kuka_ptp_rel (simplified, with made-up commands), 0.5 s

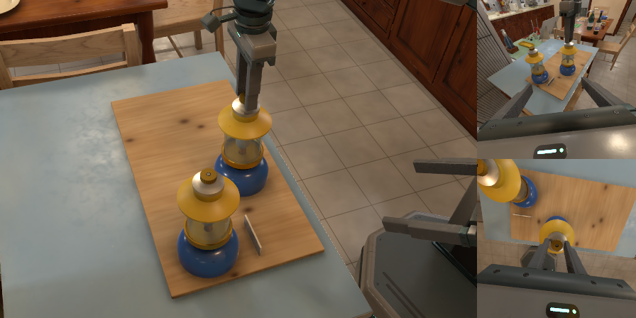R joints 102 41 -90 81 -82 100 52, 684 -303 263, 0 0 -100, -19 -98 0, 39. L joints 51 31 -24 119 -102 81 1, 612 69 302, 35 -79 -51, -90 -44 7, 128. Torso joints 717. Camera 1146 358 929, -39 -57 -73, -85 52 5

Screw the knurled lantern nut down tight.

R: PTP_REL {A1 -1.01, A2 0.28, A3 1.83, A4 0.29, A5 -0.79, A6 0.65, A7 -59.20}
L: PTP_REL {A1 0.10, A2 -0.01, A3 0.01, A4 -0.01, A5 0.04, A6 0.06, A7 0.06}
